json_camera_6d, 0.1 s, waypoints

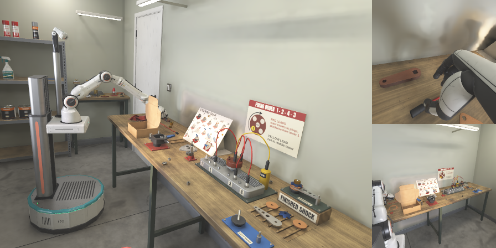R -250 -48 2464, 11 82 56, 97 4 -25, 41, tips 20 24 173, 21 112 176, 9 62 105, -14 57 94, -30 55 84. Base. Camera 681, 8 -96 -27
{"arm": {"position": [-0.250, -0.048, 2.464], "rotation": [0.226, -0.566, 0.793, 0.968, 0.035, -0.250], "gripper": 0.041, "thumb": [0.020, 0.024, 0.173], "index": [0.021, 0.112, 0.176], "middle": [0.009, 0.062, 0.105], "ring": [-0.014, 0.057, 0.094], "little": [-0.030, 0.055, 0.084]}, "base": [0.000, 0.000, 0.000]}

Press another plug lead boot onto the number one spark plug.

{"arm": {"position": [-0.276, -0.063, 2.509], "rotation": [0.224, -0.564, 0.795, 0.968, 0.031, -0.251], "gripper": 0.041, "thumb": [0.019, 0.025, 0.173], "index": [0.021, 0.112, 0.176], "middle": [0.009, 0.062, 0.105], "ring": [-0.014, 0.057, 0.093], "little": [-0.031, 0.056, 0.084]}, "base": [0.000, 0.000, 0.000]}
